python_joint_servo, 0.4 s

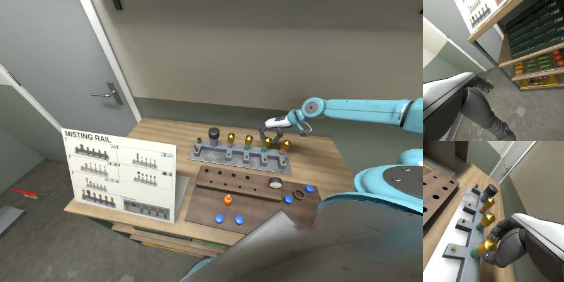R joints 64 97 -83 100 112 -34 -36, 387 -499 972, -1 -1 -100, 91 42 -1, 25, tips 15 27 124, 24 67 125, 6 67 125. L joints -59 35 12 113 22 -15 15, 150 400 754, 0 0 -100, -100 0 0, 96, tips 15 12 123, 21 -106 124, 4 -106 125. Torso joints 374. Base. Head -30 46. Camera 117 -40 1432, 61 -35 -71, -50 -87 0
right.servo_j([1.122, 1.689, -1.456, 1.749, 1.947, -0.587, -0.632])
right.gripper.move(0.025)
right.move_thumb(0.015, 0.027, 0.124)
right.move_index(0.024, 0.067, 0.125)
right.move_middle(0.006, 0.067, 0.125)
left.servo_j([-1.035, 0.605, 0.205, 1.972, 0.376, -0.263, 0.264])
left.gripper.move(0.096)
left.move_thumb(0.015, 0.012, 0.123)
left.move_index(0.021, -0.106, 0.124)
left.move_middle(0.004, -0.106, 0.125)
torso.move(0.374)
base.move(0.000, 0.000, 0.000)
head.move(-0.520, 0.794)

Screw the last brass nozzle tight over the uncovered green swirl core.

right.servo_j([1.115, 1.736, -1.475, 1.967, 1.120, -0.550, 0.558])
right.gripper.move(0.010)
right.move_thumb(0.018, 0.048, 0.117)
right.move_index(0.022, 0.057, 0.122)
right.move_middle(0.006, 0.058, 0.121)
left.servo_j([-1.037, 0.604, 0.207, 1.974, 0.376, -0.263, 0.264])
